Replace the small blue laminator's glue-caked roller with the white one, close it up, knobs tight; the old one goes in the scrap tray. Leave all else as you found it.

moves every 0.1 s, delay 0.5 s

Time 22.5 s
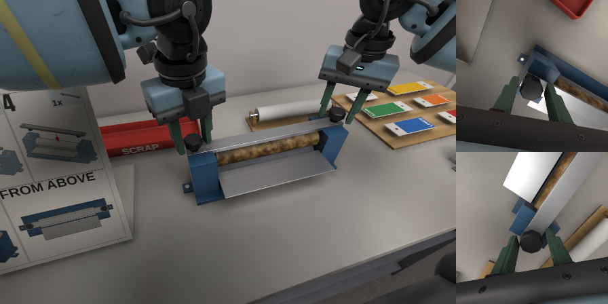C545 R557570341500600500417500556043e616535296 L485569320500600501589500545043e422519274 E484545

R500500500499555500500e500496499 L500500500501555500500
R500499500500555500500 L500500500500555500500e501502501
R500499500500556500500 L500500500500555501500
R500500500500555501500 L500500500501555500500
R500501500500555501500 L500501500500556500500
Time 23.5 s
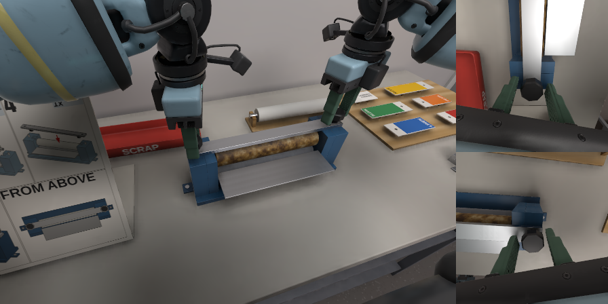C545 R557571341499600500589501545043e616533295 L485569320500600501496501400043e422526276 E484545

R500499500500532501500 L500500501500532501500
R500500500500508500479 L500501500500507500479
R500501500500479500500 L500500500500478500500
R500500500500456500500e501500500 L500500500500456500500e501494498
R500500500501446500500 L501500500500447499500
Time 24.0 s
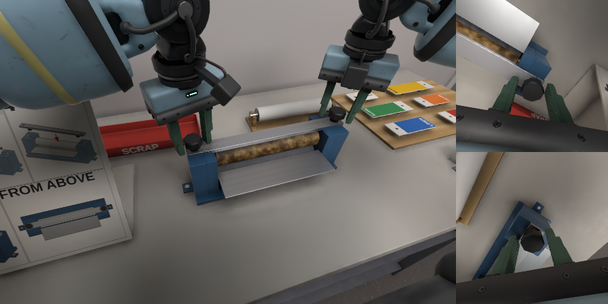C545 R557570341500600500584500445043e616531295 L485569320501600501411501454043e422529276 E484545

R500500500501444500500 L501500500500445499500
R499500500500444500500 L501500500500445500500
R499500500501444500500e501500499 L501500500500445499500
R499500500501445500500 L501500500500444499500
R499500500501445499500 L501500500500444499500
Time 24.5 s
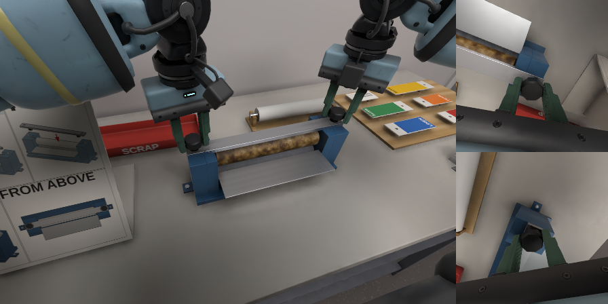C545 R557570341500600500586500449032e616532295 L485569321500600501414501449032e422529276 E484545

R499500500501445499500 L501500500500445499500e500491498
R499500500501444499500 L501500501500445499500
R499500500501445499500 L501500501500446499500
R499500500501445499500e501500499 L501500501500445499500
R499500500501444500500 L501500501500444499500
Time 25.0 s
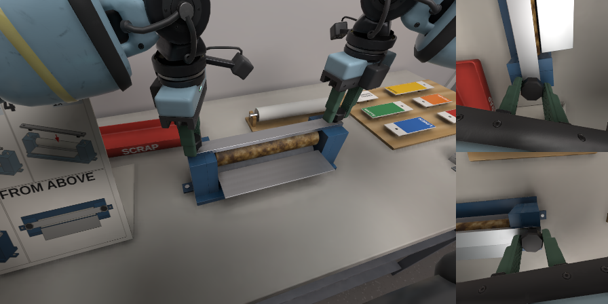C545 R558570341499600500587501550032e616533295 L484569320500600501501501400032e422527276 E484545

R499500500502445500500 L501499501500445499500
R499500500502445500500 L501499501500445499500
R499500500501445500500e500501500 L501499501500445499500
R499500500501444500500 L500499501501444499500
R499500499501448500500 L500499501501448499500
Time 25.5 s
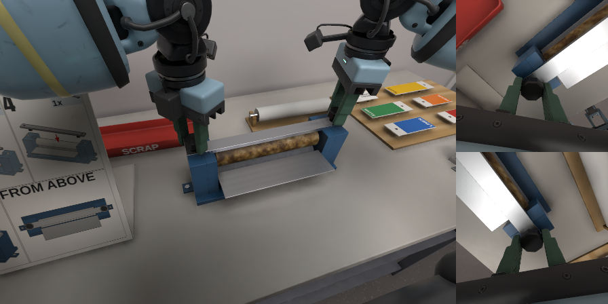C545 R558570341499600499501501600032e616534295 L484569320499600501587501451032e422523275 E484545

R499500499501468500500 L500499501501468499500
R499500499501489501500 L500500501501489499500
hold
hold
R500500500500500500500
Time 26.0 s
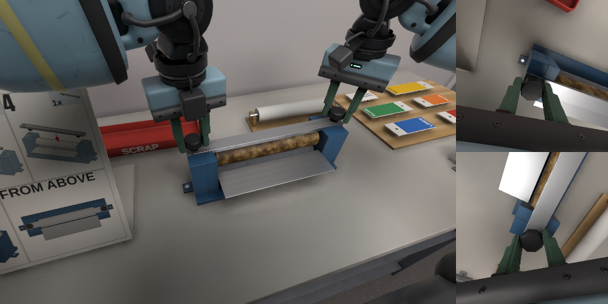C545 R558570341500600499414501551032e615535296 L485569320499600500586501550032e423519274 E484545

hold
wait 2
R499500499500524501511 L500500501501524499511
R499500499500547501500 L500500501501547499500
R500500500500554501500 L500500500501554499500
R500500500500555501500e501496498 L500500500501555500500
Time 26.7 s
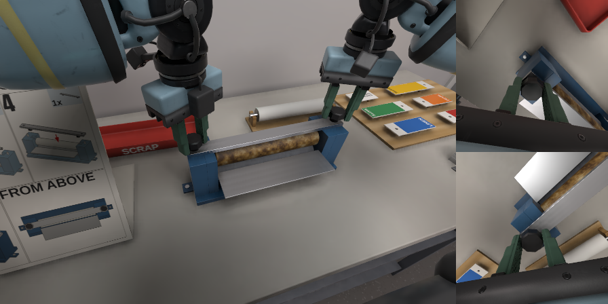C545 R558570341500600500403500524032e615536296 L485569320499600500568500573032e423518274 E484545

R500500500500555500500 L500500500500555500500
R500500500500555500500 L501500500500556500500
R500500500500555501500 L501500500500555500500
R500500500500555501500 L500500500501555500500
R500500500499555501500e500495499 L500500500501555500500
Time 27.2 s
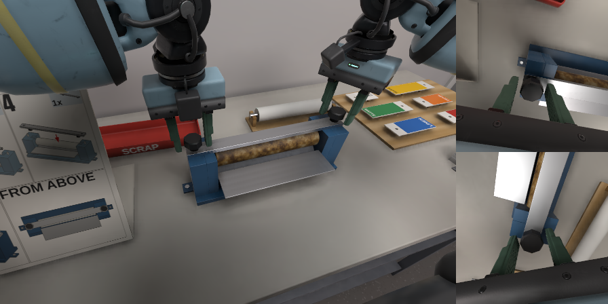C545 R557570341499600500438500578043e616536296 L485569320500600501599500516043e422521274 E484545

R500500500499555500500 L499500500500555500500
R500500500500555500500 L500500500500555500500
R500501500500555500500 L500501500500555500500e501502501
R500500500500555501500 L500500500500555501500
R500499500500555501500 L500499500501555500500
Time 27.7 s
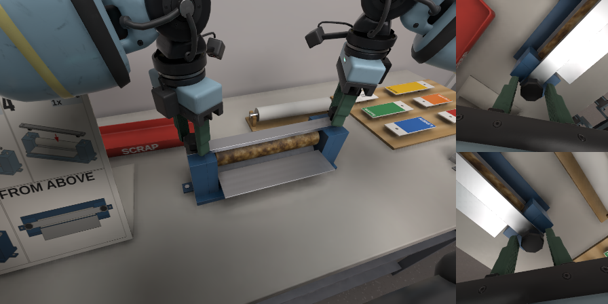C545 R557570341499600500537500593043e616535295 L485568320500600501563501422043e422525275 E484545

R500499500499555501500e500495499 L501500500501555500500
R500500500499555500500 L500501500500554500500
R500500500500555500500 L500500500500555501500
R500500500500551500500 L500500500500551501500
R500500500500532500500 L500500500500532500500
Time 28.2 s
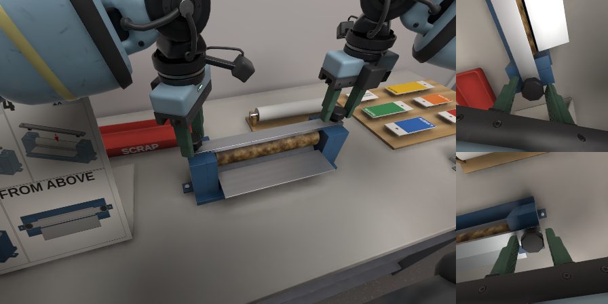C545 R557570341499600500599500515043e616533295 L485568320500600501464501407043e422527276 E484545

R500501500500507500479 L500499500500507500479
R500501500500478500500 L499499500500478500500
R500500500500456500500e500500500 L500500500500456500500
R500500501500447500500 L501500500500447499500
R500500501500445500500 L501500500500445499500
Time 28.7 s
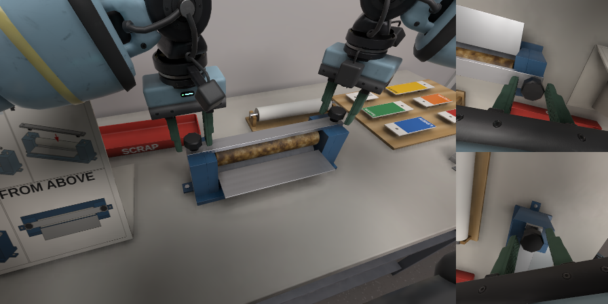C545 R557570341500600500568500426043e616532295 L485569320500600501403500477043e422529276 E484545

R500500501501445500500e500500500 L501500500500445499500
R500500501501445500500 L501500500500445499500
R500500501501445499500 L501500500500445499500
R499500501501445499500 L501500500500445499500e499493498
R499500501501445500500 L501500500500445499500
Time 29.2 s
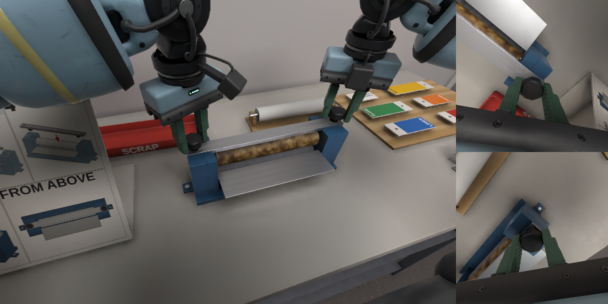C545 R557570341500600500598500479032e616533295 L484568320500600501434501425032e422529276 E484545

R499500501501445500500e500501500 L501500501500445499500
R499500501502444500500 L501500501500445499500
R499500501502444500500 L501500501500445499500
R499500500502445500500e500501500 L501500501500445499500
R499500500502445500500 L501500501500444499500
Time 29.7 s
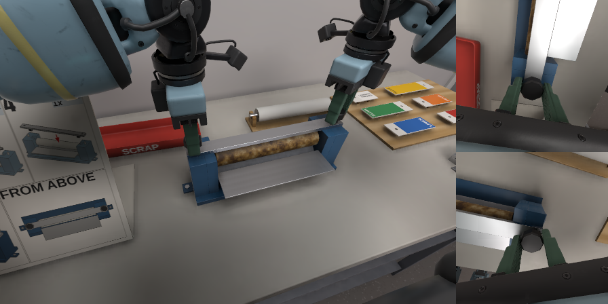C545 R558570341499600499568501574032e616534296 L484568320499600501532501405032e422526276 E484545

R499500500502444500500 L501500501500444499500
R499500500501444500500e499499500 L501500501500445499500
R499500500501445500500 L500500501500446499500
R499500500501449500500 L500500501501449499500
R499500499501468500500 L500500501501467499500
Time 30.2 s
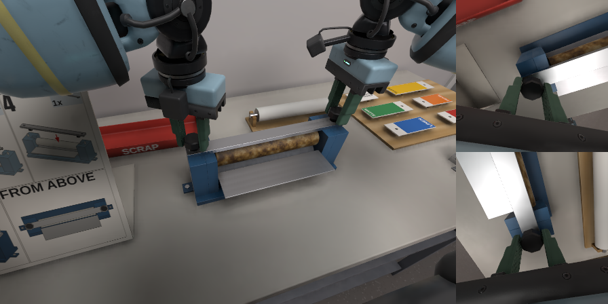C545 R558570341500600499470501595032e616535296 L485568320499600501598501480032e422523275 E484545

hold
R499500499500498501500
hold
hold
R499500499500524501511 L500500501501523499511e499500500
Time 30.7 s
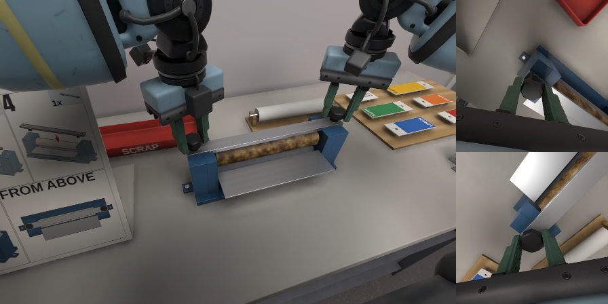C545 R557570341500600499404500528032e615536296 L485568320500600500572500570032e423520274 E484545

R499500499500547501500 L500500501501546499500
R500500500500555501500 L500500501501555499500
R500500501500555501500e500496499 L500501500501556500500
R500500500500554501500 L500500500500555500500
R500499500499555501500 L500500500500555500500
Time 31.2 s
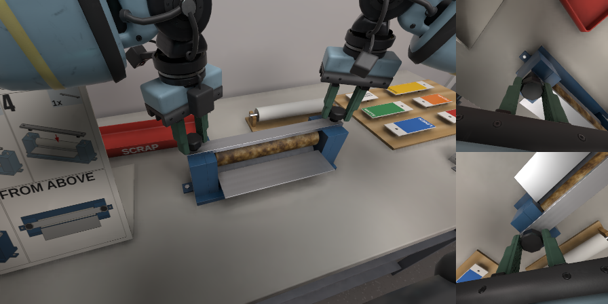C545 R557570341500600500403500524032e615536296 L485568320500600500569500573032e423519274 E484545

R500500500499555501500 L501501500500555500500
R500500500500555500500e500496499 L500500500501555500500
R500500500500555500500 L500500500501555500500
R500499500500555500500 L500500499500554500500
R500500500499555501500 L500500500500555500500
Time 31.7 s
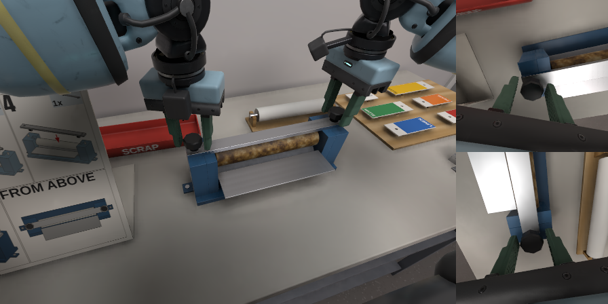C545 R557570341500600500465500594043e616535296 L485568321500600501599500484043e422522275 E484545

R500501500499555501500e501497499 L500500500501555500500e499501500
R501500500500555500500 L500500500501555501500
R500499500500555500500 L500500500500555501500
R500500500500555501500 L500501500500555500500
R500500500500555501500e501495498 L500500500500555500500
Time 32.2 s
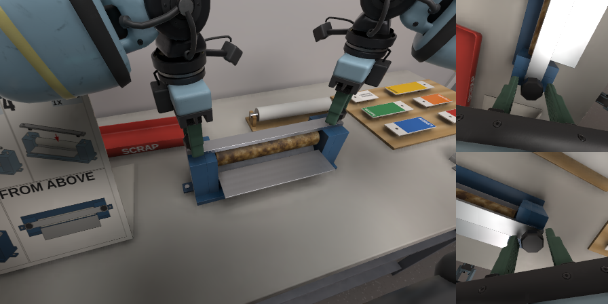C545 R557570341500600500571500570043e616534296 L485568320501600501527501404043e422526276 E484545

R500500500499555500500 L500500500500555500500
R500500500499551500500 L500500500500551500500
R500500500500532500500 L500500500500532500500
R500500500500507500479 L500501500500508500479
R500500500500479500500 L500500500500479500500
